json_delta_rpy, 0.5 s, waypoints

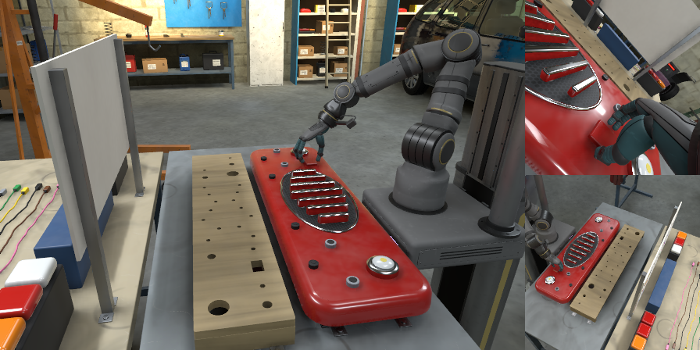R 302 -216 939, 0 1 -100, 100 2 0, 38, tips 11 14 105, 17 64 105, 3 65 105. Base. Camera 623 846 1374, -15 -90 -41, -99 16 0

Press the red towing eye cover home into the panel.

{"arm": {"position": {"x": 28.0, "y": -2.5, "z": 4.0}, "rotation": {"roll": -0.6, "pitch": 0.3, "yaw": -0.6}, "grip": 0.48, "thumb": {"thumb_x": 0.1, "thumb_y": -0.3, "thumb_z": 0.0}, "index": {"index_x": 1.0, "index_y": 0.9, "index_z": 0.0}, "middle": {"middle_x": 0.0, "middle_y": 0.5, "middle_z": 0.0}}, "base": {"forward": 0.2, "left": 0.2, "turn_left": 0.0}}
